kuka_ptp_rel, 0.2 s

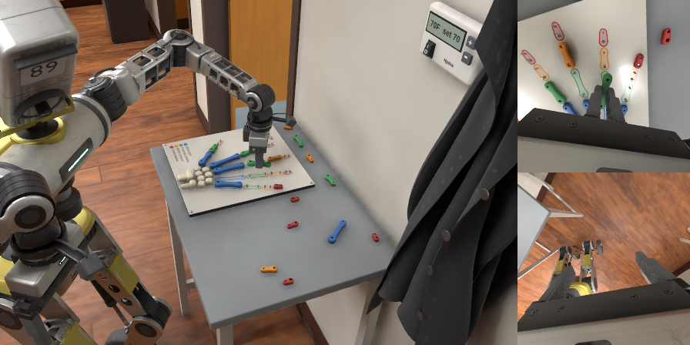R joints 6 113 28 126 -51 101 -135, 265 -305 295, 0 0 -100, 0 -100 0, 110. L joints 108 78 -118 105 -89 78 34, 392 403 60, 0 0 -100, 14 -99 0, 10. Torso joints 408. Base. Camera 644 -665 910, -18 76 -63, 97 24 1

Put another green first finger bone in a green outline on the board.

L: PTP_REL {A1 -0.52, A2 4.70, A3 0.95, A4 -0.99, A5 -1.03, A6 0.81, A7 11.71}
L: GRIP(0.1)
